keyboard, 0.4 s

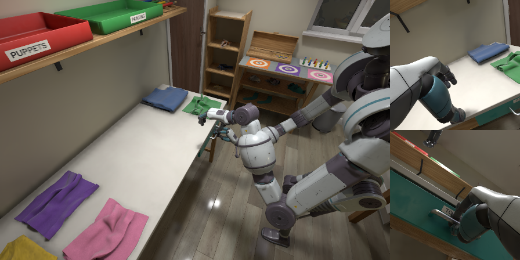R 190 937 987, -91 14 40, -12 -99 7, 0, tips 21 48 151, 32 59 152, 7 57 150. L 112 655 742, -16 95 27, 88 26 -40, 70, tips 21 -13 153, 30 -103 155, 6 -103 154. Base. Camera 1649, 3 68 73, 100 -4 0

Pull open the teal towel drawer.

R> d20 f4 s9 j1 thumb 0 1 0 index 0 -4 -2 middle 0 -1 0 L> x1
